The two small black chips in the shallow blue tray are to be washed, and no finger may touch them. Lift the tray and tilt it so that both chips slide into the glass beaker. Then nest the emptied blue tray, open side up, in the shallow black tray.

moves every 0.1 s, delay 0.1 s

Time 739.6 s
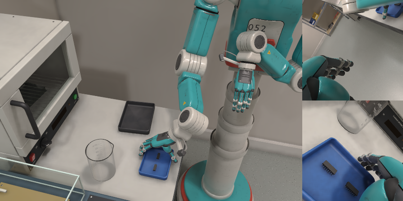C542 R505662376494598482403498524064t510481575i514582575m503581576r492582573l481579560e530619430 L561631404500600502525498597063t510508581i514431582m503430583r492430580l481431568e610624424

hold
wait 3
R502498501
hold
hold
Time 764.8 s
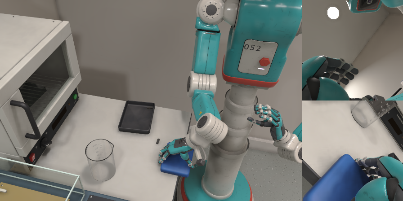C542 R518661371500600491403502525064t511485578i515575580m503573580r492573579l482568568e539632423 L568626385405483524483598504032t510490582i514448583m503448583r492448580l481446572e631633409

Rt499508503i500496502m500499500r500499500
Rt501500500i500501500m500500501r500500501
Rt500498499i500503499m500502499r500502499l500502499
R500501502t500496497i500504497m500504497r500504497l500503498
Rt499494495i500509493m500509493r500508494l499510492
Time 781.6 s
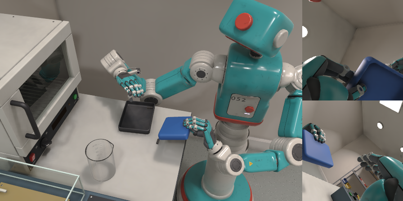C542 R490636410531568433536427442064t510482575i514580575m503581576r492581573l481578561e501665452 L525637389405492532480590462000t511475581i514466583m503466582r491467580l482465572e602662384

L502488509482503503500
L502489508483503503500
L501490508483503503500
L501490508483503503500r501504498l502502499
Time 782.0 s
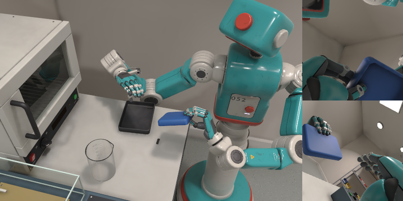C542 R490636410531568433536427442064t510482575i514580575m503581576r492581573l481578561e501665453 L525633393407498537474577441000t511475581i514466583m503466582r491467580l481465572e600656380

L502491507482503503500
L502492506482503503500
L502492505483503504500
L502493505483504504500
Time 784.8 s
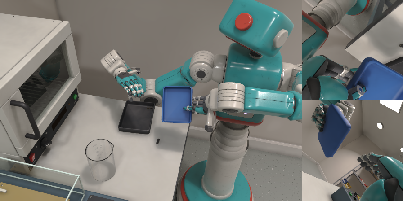C542 R490636410531568433536427442064t510482575i514580575m503581576r492581573l481578561e501665453 L525631393415537537449425459000t510475581i514466583m503466582r491467580l481465571e597611380

L502508495484503506500
L502509495484503506500
L502510495483503506500
L502510494483503506500
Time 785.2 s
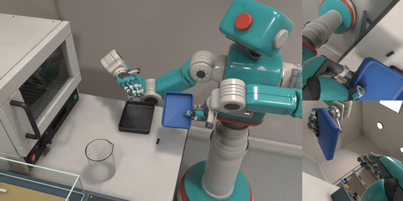C542 R490636410531568433536427442064t510482575i514580575m503581576r492581573l481578561e501665453 L525635391413538532455413481000t510475581i514466583m503466582r491467580l481465571e600610379

L502510494484503507500
L502512493484502507500
L502513493484502507500
L502513493484502507500
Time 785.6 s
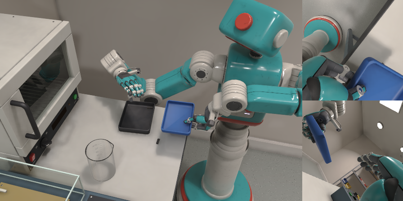C542 R490636410531568433536427442064t510482575i514580575m503581576r492581573l481578561e501665453 L526640388411536526463407504000t510475581i514466583m503466582r491467580l481465571e603609379

L502511494487502506500
L502509496490501504500
hold
L502501500498500501500
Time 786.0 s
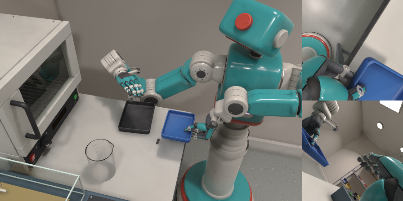C542 R490636410531568433536427442064t510482575i514580575m503581576r492581573l481578561e501665453 L526645385409534522471407521000t510475581i514466583m503466582r491467580l481465571e604608378

hold
hold
Li498518490r501504498l500501500
Rt500501501i500499502r500499501
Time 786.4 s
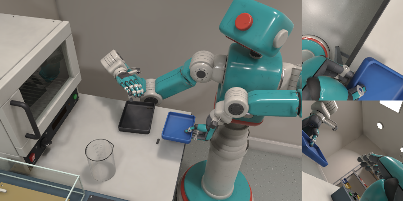C542 R490636410531568433536427442064t510482575i514580575m503581576r492581573l481578561e501665453 L526645385408534522471407522000t510475581i514466583m503466582r491467580l481465571e604608378

Rt501504503i501496504m500497502r499487504l500495504
Rt501507505i501492506m501493504r500458497l502473509
Rt502509505i501490505m501490505r501449480l504454497
Rt500507503m501492504r502462468l504455477 Lt499482492m501503499l500503499
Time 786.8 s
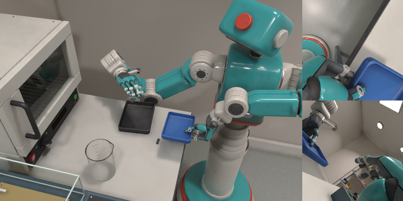C542 R490636410531568433536427442064t511488579i515573580m503575580r492542571l484550570e501665453 L526645385408534522471407522000t510475581i514466583m503466582r492467580l481465572e604608378

Rt499505502r501484475l502475470
Rt499502501
Rr500499496
Rr500500497l500500498 Lt499481491l502502500
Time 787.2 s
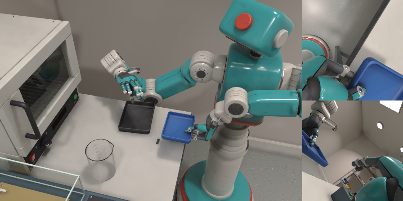C542 R490636410531568433536427442064t510492581i515569582m504570582r493526546l486525540e501665453 L526645385408534522471407522000t510475581i514466583m504466582r492467580l480466572e604608378

R501496501e500497499 L501496501e499501499
R502490501l500500499e500491498 L501490502e499498498
R502484502e501485498 L502484502l502503499e500494498
R502479502499500500500e500480499 L502479501e500489499
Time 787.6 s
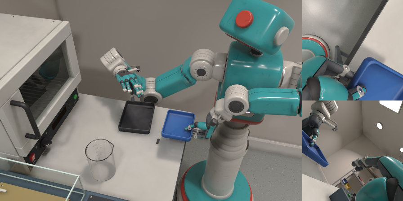C542 R490632410531568433536427442064t510492581i515569582m504570582r493526544l486525539e501662452 L526641385408533522471407522000t510475581i514466583m504466582r492467580l481466572e604606378

R501474501e498476499 L502475501e499486500
R501473501e497475499 L501474501e499485501
R501476501e499477500 L501476501e499485501
R501478501e500478500 L501478501e499485501
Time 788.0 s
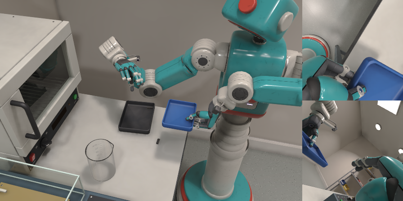C542 R490621410531567433536426443064t510492581i515569582m504570582r493526544l486525539e500652452 L526631385408534522471407522000t510475581i514466583m504466582r492467580l481466572e605599379

R502478501e500478500 L501479501e499484501
R502478501e500478500 L502479501e499484501
R501478500e500478500 L502478501e499484501
R501478500e500478500 L501478501e499484501
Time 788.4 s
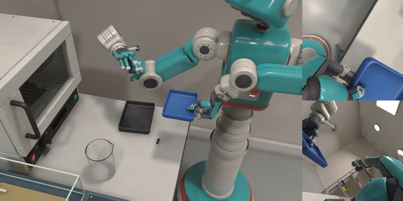C542 R490612410531567433536426443064t510492581i515569582m504570582r493526544l486525539e500643452 L526622385408534522471407522000t510475581i514466583m504466582r492467580l481466572e605592379

R501478501e500478500 L501478501e498484502
R502479501e500478500 L501479501e499484501
R502478501e500478500 L502478501t500481492m499503498l502504498e499483501
R502479501e500478500 L502479501e499484501
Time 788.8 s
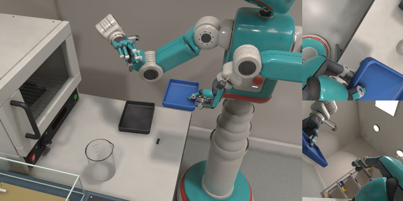C542 R490603410531567433536426443064t510492581i515569582m504570582r493526544l486525539e500633453 L526612385408534522471407522000t510475581i514466583m503466582r492467580l481467572e605584380

R501479501e500478500 L502479501e499484501
R501479500e500478500 L501479501e498485501
R501479500e500478500 L501480500e498485501
R502483501e502481500 L501484500e498487501
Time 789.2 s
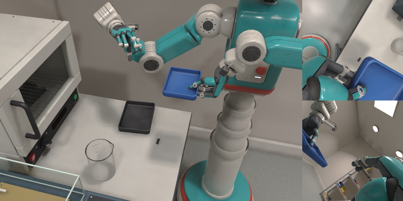C542 R489594410531567433536426443064t510492581i515569582m504570582r493526544l486525539e501624453 L526604385408534522471407522000t510476581i514466583m502466582r492468580l481468571e605577380

R502489501e503486500 L502489501e499492500
Re501493499 Le498499500
hold
hold
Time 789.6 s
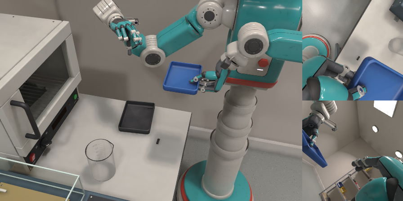C542 R490592410531567433536426443064t510492581i515569582m504570582r493526544l486525539e502621453 L526602385408534522471407522000t510476581i514466583m502466582r492468580l481468571e605576380

Lt499481491m501502499r501502499
hold
R502499501501500501500t500505501i501494501m500493500 L503500501
R502505501502497504500t500512501i501485501m500487500e499498505 L508507500
R503512502503493507500t500513501i500486501m500487501e499497511 L514515499
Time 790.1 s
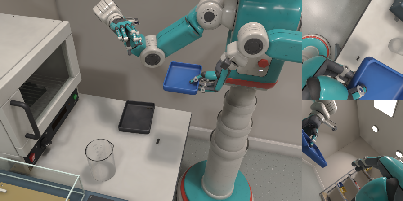C542 R490592410530568434537427442062t510495582i516566582m504566582r493526544l486525539e501621454 L526602385408534522471407522000t510475581i514466583m503466582r493468580l481468571e606576380

R504520503504490510500t500511500i500488500m500488500e499496515 L520523497501500500500
R503525503505489512500t500510500i500495500m500490500e499495517 L524530497
R502528504506488513500t500503500i500495500m500495500e498493517 L524534498r500501499l503503499
R501529505506487513500t500504500m500496500e497491517 L521536498
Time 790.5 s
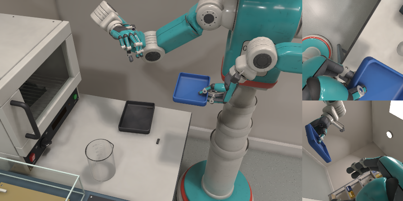C542 R490602411529577443555438444033t510509583i516552583m504551583r493526544l486525539e501619461 L534613383408533522471407521000t510475581i514466583m503466582r493468580l481468571e614582378

R499530505506487513500i500498500m500499500e496489515 L518537498
R497531505506487513500t500509498i500497499m500496499r500500499e495487513 L516538499
R496532506506487513500t500502500i500498500m500498500e495487510 L514538500
R495533507506487513500i500499500m501500500e495488507 L512539500
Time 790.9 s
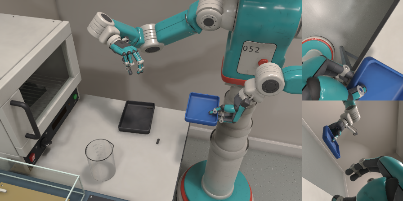C542 R489615413523586455575455452024t510514582i516548582m504548582r493526544l486525539e500615467 L541629382408533522471407521000t510475581i514466583m503466582r492467580l482467572e620591378

R493534507506488513500i500501500e494488504 L510540501
R492534507506488514500i500501500m500501500e494490499 L508540501
R491534507506487514500 L506540502
R489535507506487513500 L504540502500500499500
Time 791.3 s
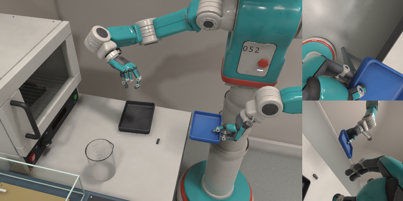C542 R485631416513593466590475464026t510513582i516549583m504549583r493526543l486525539e498611467 L545646382408533522471407521000t510475581i514466583m503466582r492467580l482467572e621601379

R487535507506487513500 L502536502
R487534507505488513500 L501530502
R489529506504490511500 L500523503
R492521505504492509500 L499518502r500501500
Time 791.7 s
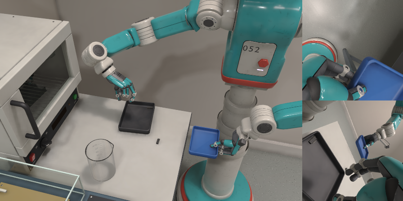C542 R479646418501597475598494480027t510513582i516549583m504549583r493526543l486525539e496610464 L545661383409534522470407521000t510475581i514466583m503466582r492467580l482467572e618609382

R496511503 L497514502
R500503502501498502500 L497511502
L497507503
L498504502
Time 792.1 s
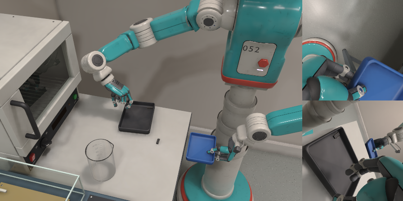C542 R477650419496598479599501486027t510513582i516549583m504549583r493526543l486525539e496610462 L543667383409534522470407521000t510475581i514466583m503466582r492467580l482467572e616612384

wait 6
R502498501
hold
hold
hold
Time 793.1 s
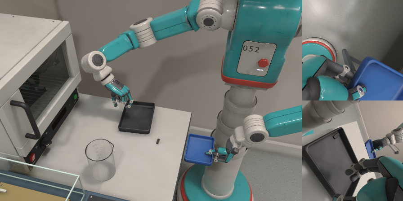C542 R477650419496598479599501486027t510513582i516549583m504549583r493526543l486525539e496610462 L543668383409534522470407521000t510475581i514466583m503466582r492467580l482467572e615612384

R502506501499500500500 Lt500481491m500502499l502504498
R502513501499500499500
R502516501
R502515501
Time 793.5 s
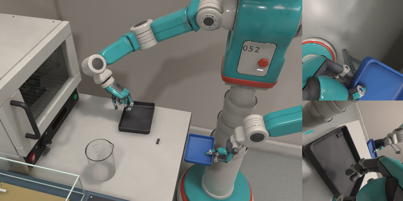C542 R477655419497597478599499486027t510513582i516549583m504549583r493526543l486525539e496611461 L543668383409534522470407521000t511475581i514466583m503466582r492467580l481468572e615612384

R503512501
R503510501
R502507502
R501504501
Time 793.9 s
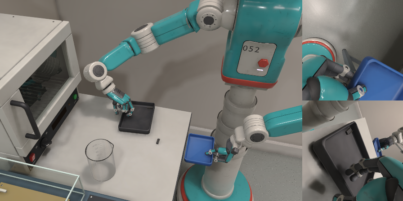C542 R477660419497597478599500486027t510513582i516549583m504549583r493526543l486525539e497613459 L543668383409534522470407521000t511475581i514466583m503466582r492467580l481468572e615612384

R501502501
R502500501
Ll504503498
hold
Rt500507500i500495500m500495500
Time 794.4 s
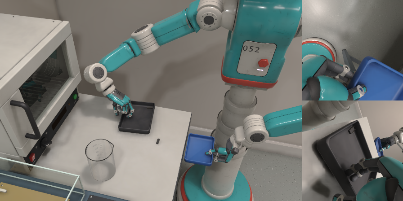C542 R477660419497597478599500486026t510513582i516549583m504549583r493526543l486525539e497614459 L543668383409534522470407521000t511475581i514466583m503466582r492467580l482468572e615612384

hold
R501499501499501501500t500507500i500495500m500495500 Ll502503498
Rt500506500i500495500m500495500
Rt500506500i500495500m500495500
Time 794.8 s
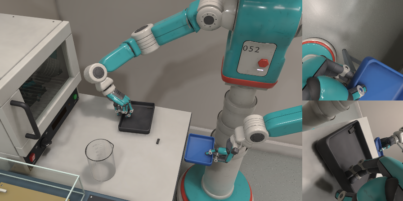C542 R477660419497597477599500485015t510520583i516544583m504544583r493526543l486525539e497614459 L543668383409534522470407521000t511475581i514466583m503466582r492467580l482467571e615612384

Rt500506500i500495500m500495500
Rt500506500i500494500m500495500
Rt500506500i500494500m500495500
Ri500494500m500495500
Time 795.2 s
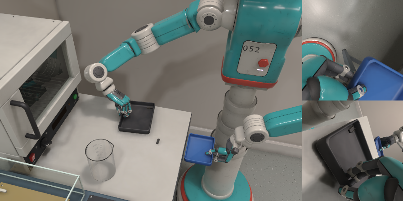C542 R477660419497597477599500485002t510526583i516538583m504538583r493526543l486525539e497614459 L543668383409534522470407521000t511475581i514466583m503466582r492467580l482467571e615612384

Rt500504498m500499499
R502498501501500503500t502516493i498494497m500494496
R503496500501500506500t503526485i497489494m499489493r500500498l501500498
R504492498502499509500t505531479i496485491m499486491
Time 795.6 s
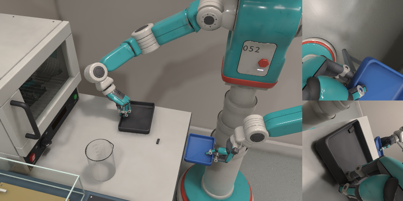C542 R477660419494597478599503485000t510528583i516536584m505536583r493526543l486525539e498613461 L543668383409534522470407521000t511475581i514466583m503466582r492467580l482467571e615612384

R505488497502498512500
R506487494502497514500t504530481m498485491r500500498l501500498
R506487491501497515500t504526484i497486493m499487492 Lm500501499l501502499
R505488489501497515500t503522489i497489495m499489494r500500498e496491502
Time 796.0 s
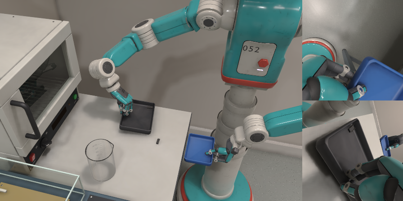C542 R478656417477595480597521489000t510529582i516536583m504536582r493526541l486526537e497611465 L543668383409534522470407521000t511475581i514466583m503466582r492467580l482467571e615612384

R505489489501496514500r500500498l500500498
R505489488501495514500t504523488
R506489486501495514500m498491495
R506490486501495513500 Lt500482492l502503498
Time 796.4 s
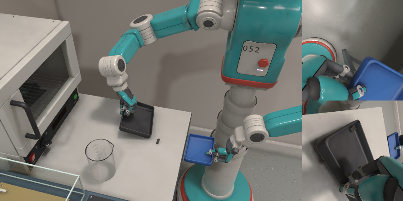C542 R479651411459589480591541495000t510527583i512535582m506535582r493526539l486526535e495607464 L543668383409534522470407521000t511475581i514466583m503466582r492467580l481467571e615612384

R506491486500495513500
R506491485500495513500
R506492485500495512500t503523488i502487494r500501499l500501500
R507492486499494512500
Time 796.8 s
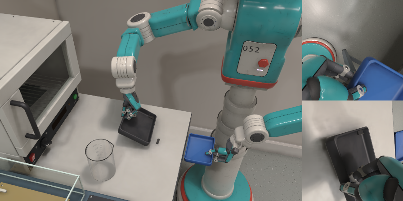C542 R481647404445580477582557502000t510528583i511536583m503535582r493526539l486526534e493604460 L543668383409534522470407521000t511475581i514466583m503466582r492467580l482467571e615612384

R507493486499494513500
R507493486499494513500t502523488m500492496r500501499
R508493485499494512500
R509494486498494513500
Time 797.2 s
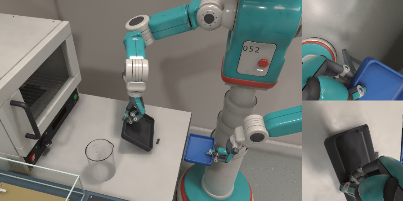C542 R483645397433568471570571508000t510528583i512536583m501535582r494527537l486526534e493607455 L543668383409534522470407521000t511475581i514466583m503466582r492467580l482467571e615612384

R508494487498494513500
R507495489498495510500t501523488r500501500l500501499
R506496492498497507500
R504498497499498504500
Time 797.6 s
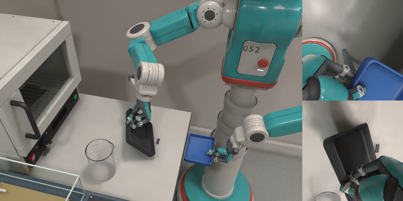C542 R485642391426556464556582511000t509528582i512536583m501535582r494528537l486527534e495610451 L543668383409534522470407521000t511475581i514466583m503466582r492467580l482467571e615612384

R502499500
R501499501500500501500
hold
hold
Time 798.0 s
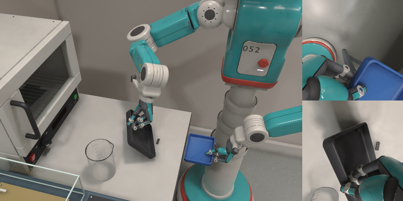C542 R486642391424554463554583511000t508528582i512536583m501535582r494528537l486527533e495610450 L543668383409534522470407521000t511475581i514466583m503466582r492467580l482467571e615612384

hold
Rt500523488
R500499502
Ll503503499
hold
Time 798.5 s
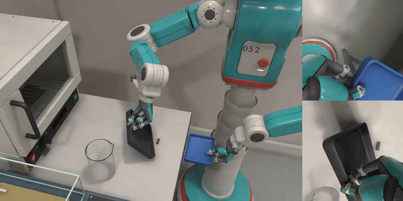C542 R485642391424554463554583511000t508528582i512536583m501535582r494528537l486527533e495610450 L543668383409534522470407521000t511475581i514466583m503466582r492467580l482467571e615612384

hold
R502499500500499502500
R503498497499498504500
R505497494499496508500
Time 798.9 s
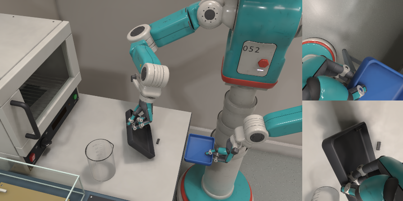C542 R486642390423552461552585511000t507528582i512536583m500536583r494528537l486527533e495610450 L543668383409534522470407521000t511475581i514466583m503466582r492467580l482467571e615612384

R506496492499495511500
R507496492498495512500
R507496492498495512500
R507496493498495512500
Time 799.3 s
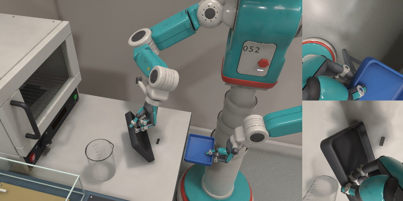C542 R488640386419538455536592513000t507528582i512536583m500536583r494528537l486527533e496613447 L543668383409534522470407521000t511475581i514466583m503466582r492467580l482467571e615612384

R508497494498495512500
R508498496497495512500t500523488m503490494
R508498496497495512500
R509499497497495512500
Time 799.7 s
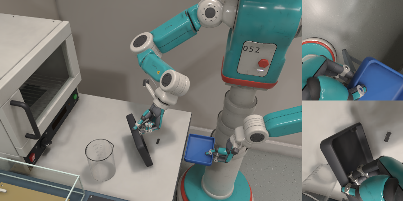C542 R491639383417522448518598511000t507528582i512536583m501536582r494528537l486527533e498615445 L543668383409534522470407521000t511475581i514466583m503466582r492467580l482467571e615612384

R509499499497496512500 Lm500501500l501503499
R509500501497497512500
R509500502496497512500
R509501503496498513500
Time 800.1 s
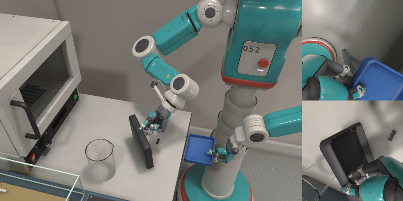C542 R494639383418504443500600507000t507528582i512536583m501536582r494528537l486527533e499617445 L543668383409534522470407521000t511475581i514466583m503466582r492467580l481467572e615612384

R510501504496498513500
R511501504496499512500
R512501504496500512500
R512501504495500513500 Lm500502499l503504498
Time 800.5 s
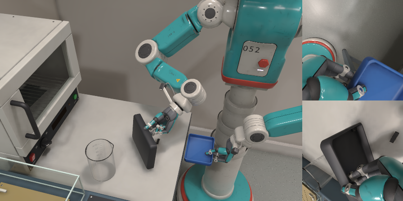C542 R498639384420486442482598501000t507528582i512536583m501536582r494528537l486527533e502621444 L543668383409534522470407521000t511475581i514466583m503466582r492467580l481467572e615612384

R511501505495500512500
R509501504496500510500
R507501503498500507500
R504500502499500504500
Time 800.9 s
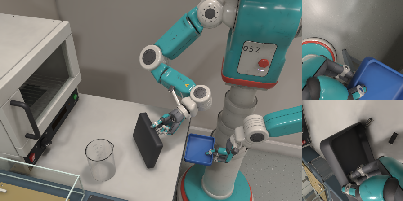C542 R502639386423471443468595495000t507528582i512536583m501536582r494528537l486527533e505624444 L543668383409534522470407521000t511475581i514466583m503466582r492467580l482467571e615612384

hold
hold
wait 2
R498499502501500498500
R493498503502501496500
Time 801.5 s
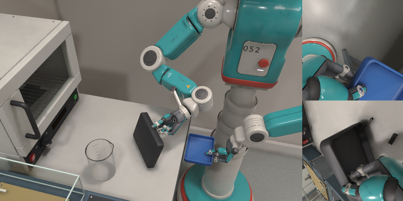C542 R502639386423471443467594495000t507528582i512536583m501536582r494528537l486527533e505624444 L543668383409534522470407521000t511475581i514466583m503466582r492467580l482467571e615612384

R487497504503503491500
R482496505504505487500m502491495
R481496505504506485500
R483496504504507485500
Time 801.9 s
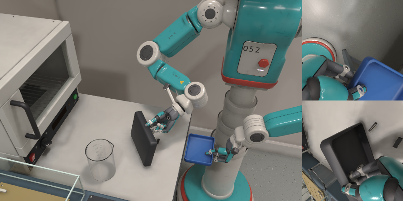C542 R495639387417485446481598501000t507528582i512536583m500536582r494528537l486527533e500619446 L543668383409534522470407521000t511475581i514466583m503466582r492467580l482467571e615612384

R484496505504508485500
R485497505503509485500
R485497506503510485500
R486498506502510485500
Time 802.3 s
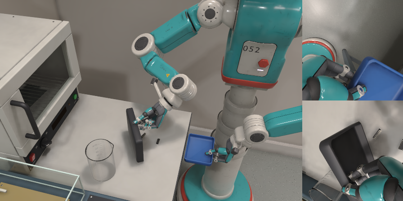C542 R488638389410507456504600507000t507528582i512536583m500536582r494528537l486527533e497615447 L543668383409534522470407521000t511475581i514466583m503466582r492467580l482467571e615612384

R486499507502510485500
R487500508501510485500
R488500509500510486500
R488500509500510486500
